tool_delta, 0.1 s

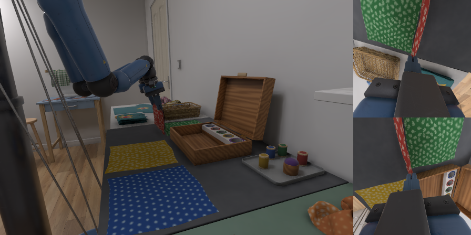R -94 184 987, 23 97 7, 92 -24 30, 2. L -147 184 1149, 23 97 7, -92 24 -30, 2. Base. Camera 332, -1 24 97, 100 4 0

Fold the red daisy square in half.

R500494503501500500498 L500505504500500500498 B500500500
